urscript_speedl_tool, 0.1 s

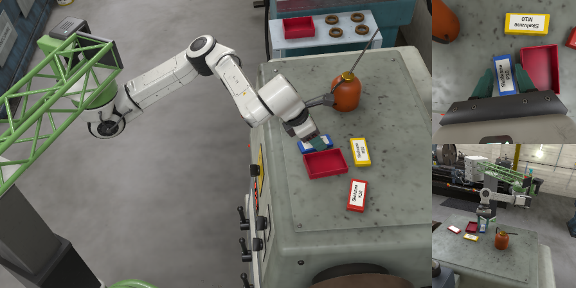R 170 913 782, 46 88 11, 22 0 -97, 48. Camera 943, -9 75 65, 99 11 0

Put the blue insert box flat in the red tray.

speedl(in_tool([-0.007, -0.003, 0.018, 0.00, 0.00, 0.00]), a=5)
rq_move(124)
